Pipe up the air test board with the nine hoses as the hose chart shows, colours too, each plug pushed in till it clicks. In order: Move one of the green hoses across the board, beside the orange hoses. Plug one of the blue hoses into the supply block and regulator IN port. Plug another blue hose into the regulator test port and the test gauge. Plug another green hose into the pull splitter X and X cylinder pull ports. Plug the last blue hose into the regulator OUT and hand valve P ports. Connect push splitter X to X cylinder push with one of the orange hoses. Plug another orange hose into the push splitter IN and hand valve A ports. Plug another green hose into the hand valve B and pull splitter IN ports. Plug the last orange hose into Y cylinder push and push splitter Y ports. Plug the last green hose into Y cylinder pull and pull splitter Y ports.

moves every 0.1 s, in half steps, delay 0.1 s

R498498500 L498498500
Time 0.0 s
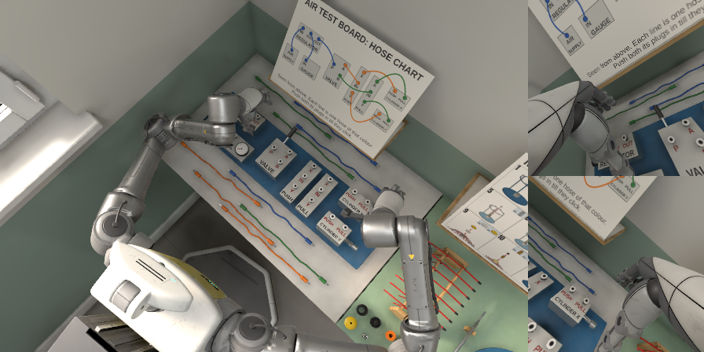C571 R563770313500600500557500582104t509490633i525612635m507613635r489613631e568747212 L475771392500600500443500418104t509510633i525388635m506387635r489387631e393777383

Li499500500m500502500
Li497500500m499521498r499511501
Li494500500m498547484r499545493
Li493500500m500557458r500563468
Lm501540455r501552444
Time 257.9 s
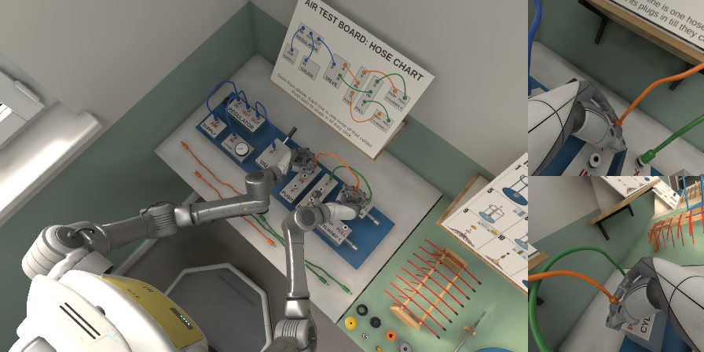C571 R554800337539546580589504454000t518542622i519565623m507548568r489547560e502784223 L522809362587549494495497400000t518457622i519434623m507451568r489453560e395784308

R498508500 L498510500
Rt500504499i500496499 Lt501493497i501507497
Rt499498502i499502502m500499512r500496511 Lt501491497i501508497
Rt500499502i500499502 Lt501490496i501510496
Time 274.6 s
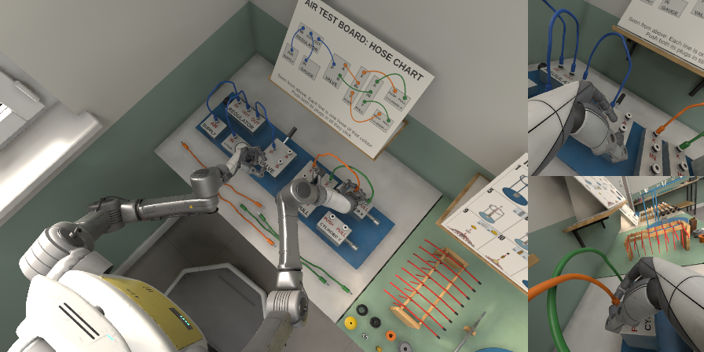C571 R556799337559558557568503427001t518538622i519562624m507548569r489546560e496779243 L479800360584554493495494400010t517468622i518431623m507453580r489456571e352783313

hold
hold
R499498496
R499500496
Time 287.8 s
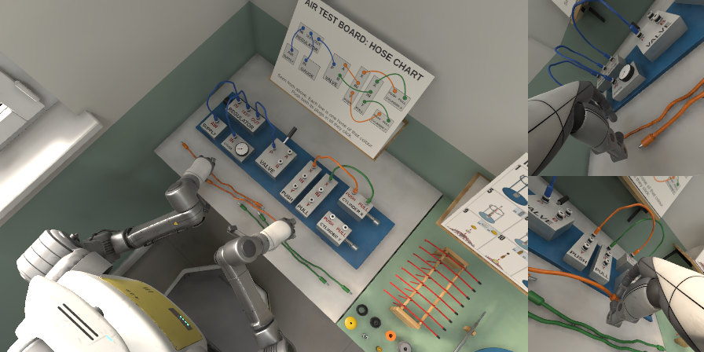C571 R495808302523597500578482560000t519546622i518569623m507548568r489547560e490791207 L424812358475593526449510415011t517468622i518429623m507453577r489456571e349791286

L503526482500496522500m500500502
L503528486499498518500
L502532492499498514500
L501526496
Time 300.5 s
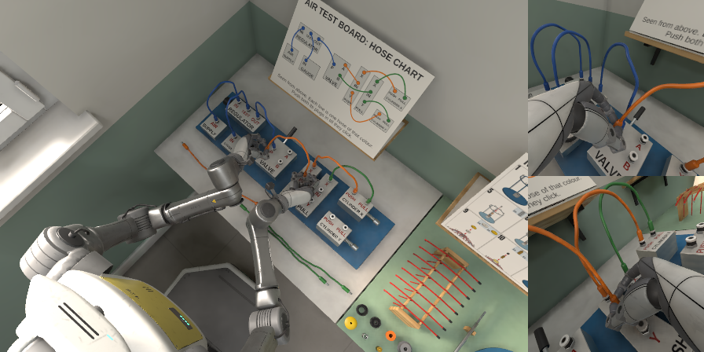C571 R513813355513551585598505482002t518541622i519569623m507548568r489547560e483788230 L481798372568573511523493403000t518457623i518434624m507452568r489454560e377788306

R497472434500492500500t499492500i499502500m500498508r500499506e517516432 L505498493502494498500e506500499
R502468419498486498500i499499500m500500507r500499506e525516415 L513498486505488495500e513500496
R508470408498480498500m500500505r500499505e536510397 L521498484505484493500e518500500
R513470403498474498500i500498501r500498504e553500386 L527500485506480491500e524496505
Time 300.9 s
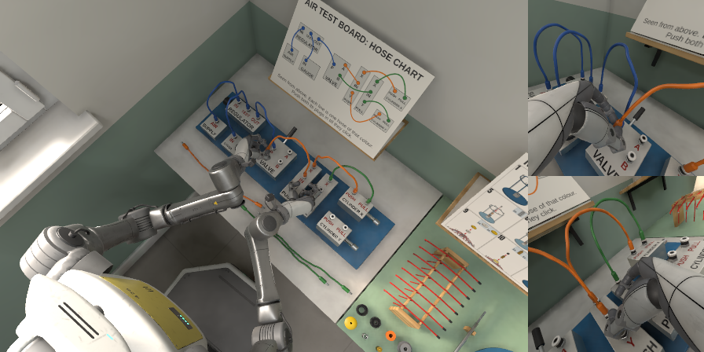C571 R512809345510551585599505485012t517531622i518574623m507546576r489545566e486791217 L482798372568572513526494404000t518457623i518434624m507452568r489454560e378788305

R514474405500472500500t500501500i500497501e559490385 L533502490508478491500e531494508
R515476411500474500500e556482391 L536504495508476489500e539492510
R513480421502480500500r500500501e549478406 L537504499508474489500e545490511
R513484433502484502500 L535504501508474489500e551490502
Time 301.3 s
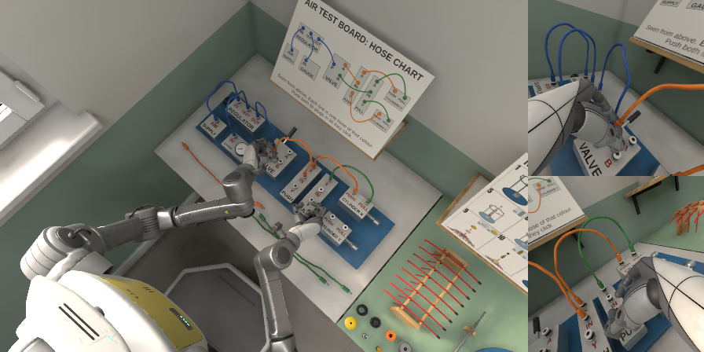C571 R514803324494552585600504504011t517532622i518570624m507547580r489543571e497789194 L489798370570566529541496409000t518457623i518434624m507452568r489454560e384787306

R510490447502486502500 L534506505508474489500e557492491
R510494459502488500500 L531508506508474489500
R505496476 L527510507508476489500
R500498492500498500500 L523510509508478489500
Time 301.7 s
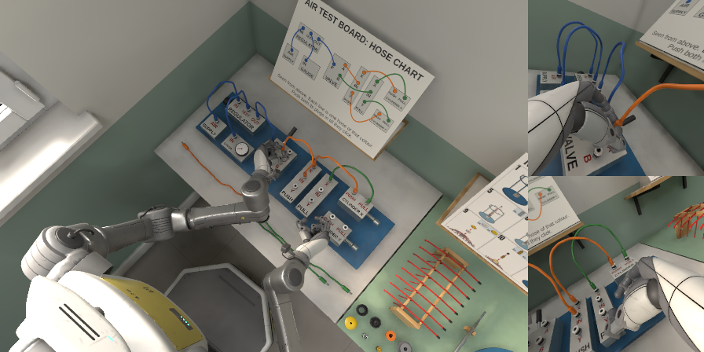C571 R517800312485551584599505515010t517532622i518570624m507547580r489543571e504785180 L496799372567558545557498418000t518457623i518434624m507452568r489454560e395786305

L517512509506482491500
L513512507505484493500
R498498500 L507514505503490496500
L505514507
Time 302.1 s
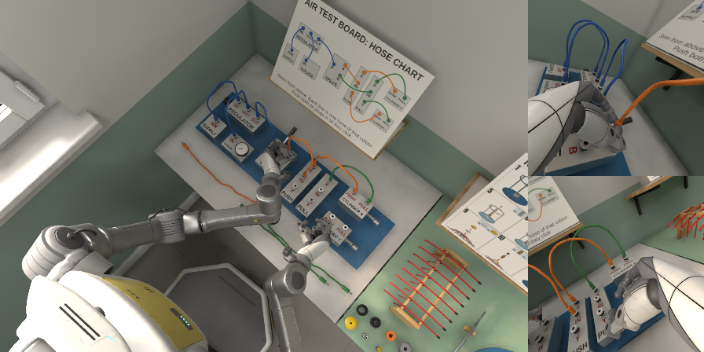C571 R517800311484551584599505515010t517532622i518570624m507547580r489543571e504784179 L500802374564552557568498427000t518457623i518434624m507452568r489454560e403784303

L503508507500498498500
L500502502
L498498500500500500500
hold
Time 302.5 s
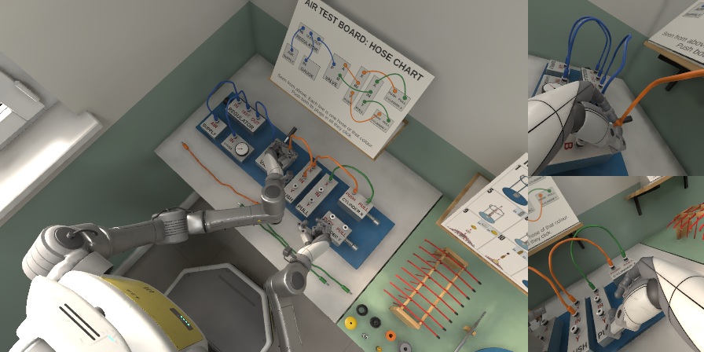C571 R517800311484551584599505515010t517532622i518570624m507547580r489543571e504784179 L501804375563550559570497428000t518457623i518434624m507452568r489454560e406783303

hold
hold
R496498501 L496500499
hold
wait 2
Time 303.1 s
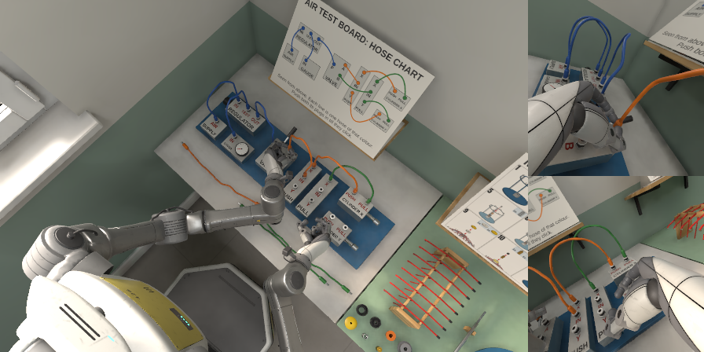C571 R517800311484551584599505515010t517532622i518570624m507547580r489543571e504784179 L501804375563551559570498428000t518457623i518434624m507452568r489454560e405783303

hold
L498500500500500498500
L498504500
L496506499
L496508499
L498508500
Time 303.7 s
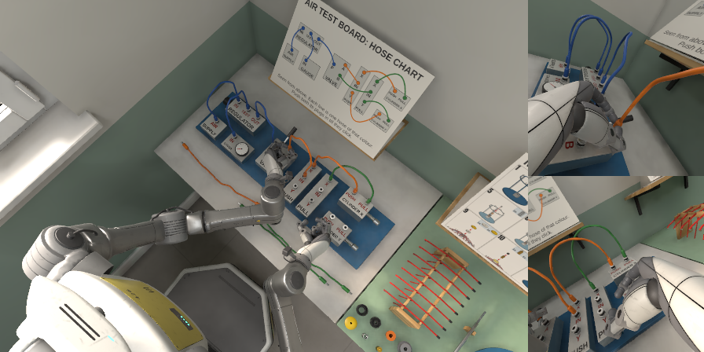C571 R517800311484551584599505515010t517532622i518570624m507547580r489543571e504784179 L501805375563550559570497428000t518457623i518434624m507452568r489454560e405783303

L498508500
L498508500t501492497i501507497
L498508500t501493497
L498506500t501492497i501508497
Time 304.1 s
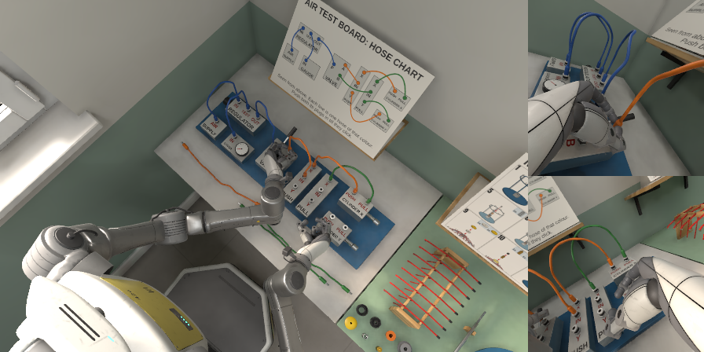C571 R517800311484551584599505515010t517532622i518570624m507547580r489543571e504784179 L501807375563550559569497428000t518457623i519434623m507452568r489454560e405783303

Lt501490496i501509496
Lt501489496i502510496
Lt501488495i502511495
Lt501486494i502513494
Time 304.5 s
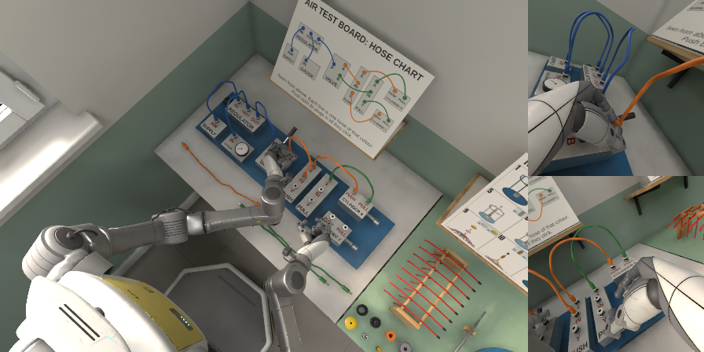C571 R517800311484551584599505515010t517532622i518570624m507547580r489543571e504784179 L501807375563550559569497428000t518457622i518434623m507452568r489454560e405783303

Lt501486494
Lt501486494
Lt501486494
Lt501486494
Lt501492496i502510496m500500503r500501502
L498500502500498498500t499502499i500503499m500502507r500503506
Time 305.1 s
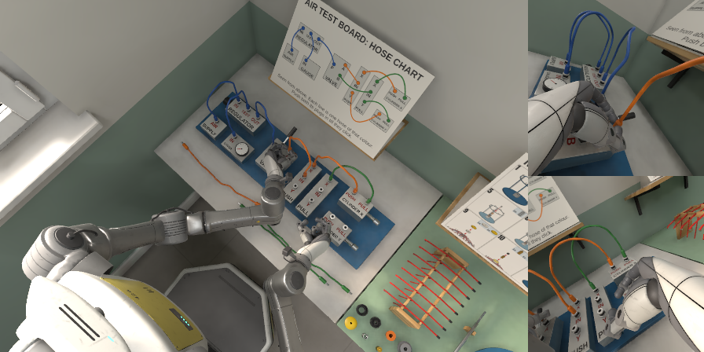C571 R517800311484551584599505515010t517532622i518570624m507547580r489543571e504784179 L501807375563550559569497428000t518457623i518434623m507452568r489454560e405783303

Lt499509499i500498500m500501508r500501508
L498500502498500502500t498509500m500500507r500500507
L497494504488502508500t499508500i500497501m500500502r500500506
L498490508481502513500t499503501i499498501m500500502
